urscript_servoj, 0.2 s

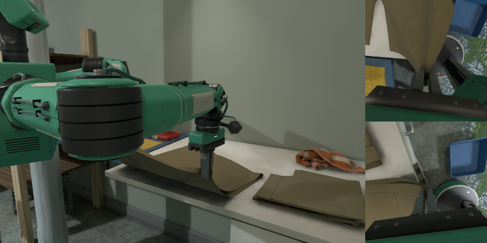R joints 106 81 -106 115 92 -89 105, 472 -460 114, 0 -1 -100, -95 -32 0, 6. L joints 101 3 -82 125 104 -90 53, 281 -75 194, -1 0 -100, -94 -35 1, 11. Torso joints 533. Base. Camera 72 -962 383, 53 83 -19, 84 -54 0
servoj([1.8498, 1.4161, -1.8467, 2.0043, 1.5990, -1.5567, 1.8321]) # right
rq_move(241) # right
servoj([1.7702, 0.0505, -1.4314, 2.1742, 1.8202, -1.5720, 0.9212]) # left
rq_move(230) # left
set_torso([0.533])
set_base([0.000, 0.000, 0.0000])

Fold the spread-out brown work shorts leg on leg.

servoj([1.8511, 1.4312, -1.8422, 2.0173, 1.5985, -1.5657, 1.8304]) # right
rq_move(238) # right
servoj([1.7764, 0.0466, -1.4209, 2.1720, 1.8323, -1.5759, 0.9250]) # left
rq_move(238) # left
set_base([0.000, 0.000, 0.0004])
